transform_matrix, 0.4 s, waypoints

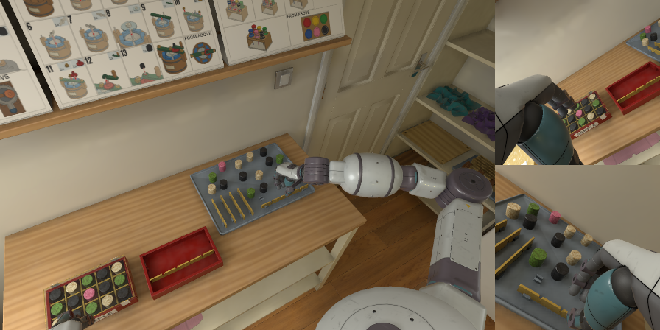R 737 -248 92, 0 0 -100, 100 1 0, 20, tips 21 38 153, 33 78 155, 9 78 154. L 425 450 331, 0 -2 -100, -100 -1 0, 119, tips 21 14 152, 30 -130 154, 6 -130 154. Base. Camera 199 222 1024, 58 -32 -75, -47 -88 1
right matrix: -0.007 1.000 0.004 0.737 1.000 0.007 -0.004 -0.248 -0.004 0.004 -1.000 0.092; gripper: 0.020; thumb: 0.021 0.038 0.153; index: 0.033 0.078 0.155; middle: 0.009 0.078 0.154
left matrix: 0.008 -1.000 0.003 0.425 -1.000 -0.008 -0.015 0.450 0.015 -0.003 -1.000 0.331; gripper: 0.119; thumb: 0.021 0.014 0.152; index: 0.030 -0.130 0.154; middle: 0.006 -0.130 0.154
base: 0.000 0.000 0.000

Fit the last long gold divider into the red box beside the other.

right matrix: -0.006 1.000 0.006 0.741 1.000 0.006 -0.005 -0.271 -0.005 0.006 -1.000 0.062; middle: 0.009 0.079 0.154
left matrix: 0.008 -1.000 0.002 0.425 -1.000 -0.008 -0.014 0.450 0.014 -0.002 -1.000 0.331
